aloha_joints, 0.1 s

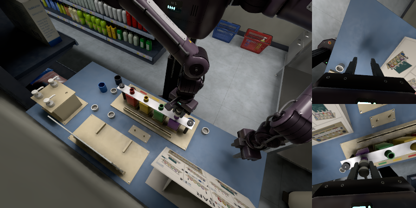R joints 100 -16 -122 87 -55 12 -146, 365 124 160, 0 0 -100, -34 -94 0, 32. L joints 79 73 -111 95 -59 -6 36, 405 418 97, 0 -1 -100, 97 26 0, 41. Torso joints 889. Base. Camera 703 129 719, -51 -18 -84, -39 92 4
[1.382, 1.272, -1.936, 1.657, -1.028, -0.098, 0.632, 0.37, 1.752, -0.287, -2.134, 1.512, -0.961, 0.204, -2.550, 0.29, 0.889, 0.000, 0.000, 0.000]

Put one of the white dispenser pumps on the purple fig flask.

[1.381, 1.271, -1.936, 1.655, -1.028, -0.097, 0.631, 0.37, 1.723, -0.290, -2.142, 1.496, -0.963, 0.184, -2.560, 0.00, 0.890, 0.000, 0.000, 0.000]
